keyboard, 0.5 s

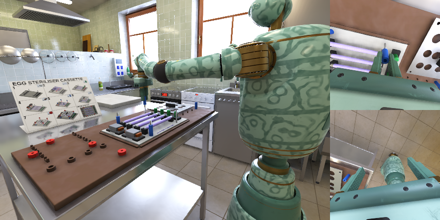R 482 111 1243, 0 100 -1, 100 0 -1, 110. L -126 180 955, 0 100 0, 60 0 80, 17. Base. Camera 323, -1 26 97, 100 3 0

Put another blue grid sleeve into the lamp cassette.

L> f7 w1 x17
